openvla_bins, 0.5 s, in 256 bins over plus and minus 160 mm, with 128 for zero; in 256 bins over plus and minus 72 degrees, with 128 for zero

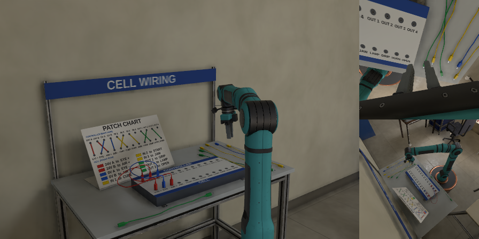R 261 84 1755, 11 98 17, 46 -20 86, 23. Camera 694, -2 -97 -24

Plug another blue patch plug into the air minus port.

219 150 176 111 160 112 53
